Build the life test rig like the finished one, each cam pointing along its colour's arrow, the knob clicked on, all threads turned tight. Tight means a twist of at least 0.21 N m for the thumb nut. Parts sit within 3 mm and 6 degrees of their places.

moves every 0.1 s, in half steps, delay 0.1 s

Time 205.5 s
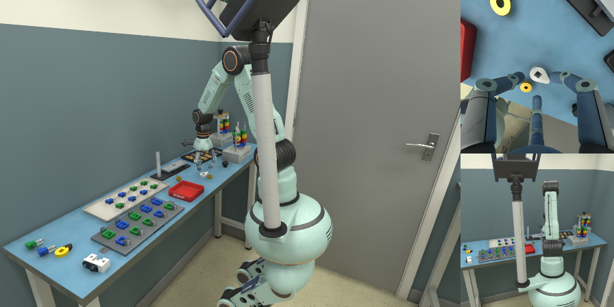C521 R472636553500600500546500589049t500468647i528516646m472516647e511510510

R500504500
hold
hold
hold
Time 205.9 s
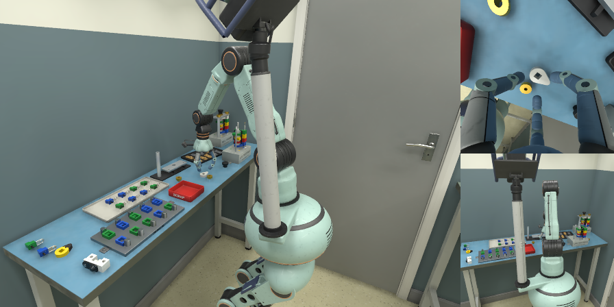C521 R472637553500600500546500589049t500468647i528516646m472516647e511510510

R500504500
R500510500
R500520500500502500500
R500528502500504500500
R500530502
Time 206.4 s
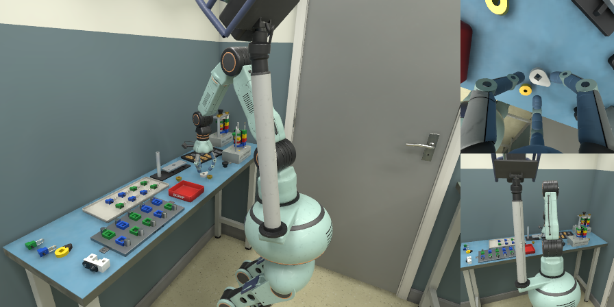C521 R472640553500600500547500588049t500468647i528516646m472516647e509512512

R500528500t500506500i495497500m506497500
R500522500t500512500i490494500m511494500
R500514500t500512500i490494500
R500508500t500503499i497498499m504498498
